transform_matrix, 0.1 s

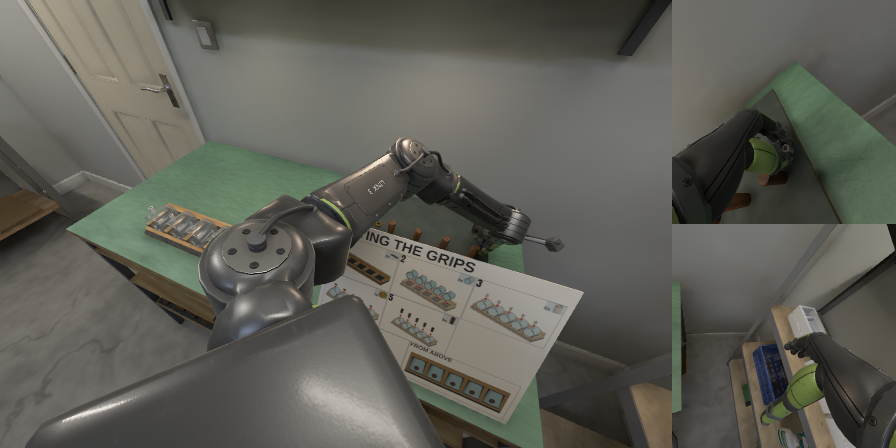R 506 -190 505, 0 0 -100, 100 0 0, 96, tips 15 -12 123, 21 106 124, 4 106 125, -13 107 122, -28 104 102. L 644 312 26, 1 0 -100, -77 -64 0, 2, tips 14 -39 125, 25 -57 126, 7 -54 125, -10 -40 62, -21 -39 55. Base. Head 66 46. Camera 57 74 615, 28 63 -72, 91 -41 0
right matrix: 0.000 1.000 -0.002 0.506 1.000 0.000 0.000 -0.190 0.000 -0.002 -1.000 0.505; gripper: 0.096; thumb: 0.015 -0.012 0.123; index: 0.021 0.106 0.124; middle: 0.004 0.106 0.125; ring: -0.013 0.107 0.122; little: -0.028 0.104 0.102
left matrix: 0.636 -0.772 0.008 0.644 -0.772 -0.636 -0.002 0.312 0.006 -0.005 -1.000 0.026; gripper: 0.002; thumb: 0.014 -0.039 0.125; index: 0.025 -0.057 0.126; middle: 0.007 -0.054 0.125; ring: -0.010 -0.040 0.062; little: -0.021 -0.039 0.055
base: 0.000 0.000 0.000
head: 1.152 0.804

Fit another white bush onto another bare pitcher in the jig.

left matrix: 0.636 -0.772 0.008 0.644 -0.772 -0.636 -0.002 0.312 0.007 -0.005 -1.000 0.027; gripper: 0.000; thumb: 0.016 -0.050 0.121; index: 0.022 -0.048 0.122; middle: 0.006 -0.051 0.123; ring: -0.010 -0.040 0.059; little: -0.021 -0.039 0.053
head: 1.150 0.803
